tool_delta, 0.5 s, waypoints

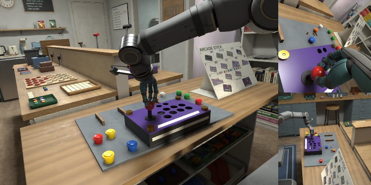R 21 228 581, -1 100 -1, 54 1 84, 23, tips 12 21 104, 21 56 105, 6 57 105. Base. Camera 358, -2 31 95, 100 6 0

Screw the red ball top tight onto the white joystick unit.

R500499500499500546504t500499500i500502500m500503500 B500500500
